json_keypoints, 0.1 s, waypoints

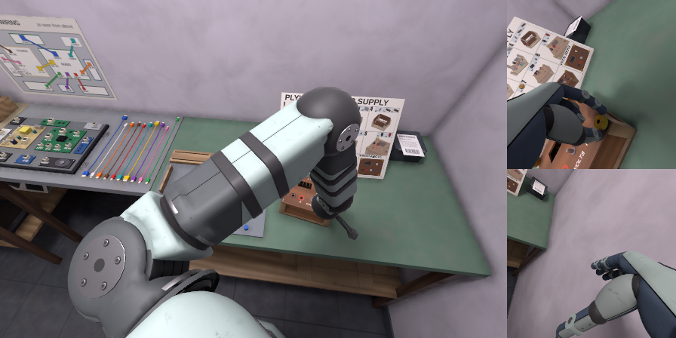R 332 -454 549, 0 0 -100, 100 0 0, 81, tips 13 -10 103, 18 89 104, 3 90 105, -11 90 102. L 531 115 96, 2 2 -100, -100 -7 -2, 2, tips 0 -29 104, 26 -50 106, 6 -37 61, -8 -35 55. Base. Head 43 52. Camera 109 50 764, 45 42 -79, 69 -73 0
{"right": {"points": [332.3, -454.4, 669.1, 281.8, -454.1, 549.2, 382.4, -454.1, 549.0], "thumb": [12.5, -10.3, 103.3], "index": [17.8, 89.0, 104.3], "middle": [3.3, 89.6, 105.3], "ring": [-10.5, 89.9, 102.2]}, "left": {"points": [528.7, 112.8, 215.8, 520.4, 114.1, 95.5, 542.3, 115.6, 96.0], "thumb": [0.5, -29.1, 104.3], "index": [25.5, -50.0, 105.8], "middle": [5.9, -37.3, 61.4], "ring": [-8.4, -34.5, 54.7]}, "base": [0.0, 0.0, 0.000], "head": [0.757, 0.906]}

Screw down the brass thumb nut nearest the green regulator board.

{"right": {"points": [332.2, -453.8, 669.2, 281.9, -453.6, 549.2, 382.5, -453.6, 549.2]}, "left": {"points": [527.7, 114.2, 216.3, 514.5, 114.2, 95.9, 547.6, 116.4, 96.8], "thumb": [13.4, -21.1, 104.3], "index": [13.4, -57.7, 105.8], "middle": [5.9, -37.3, 61.5], "ring": [-8.4, -34.5, 54.0]}, "base": [-0.1, 0.3, 0.000], "head": [0.747, 0.907]}
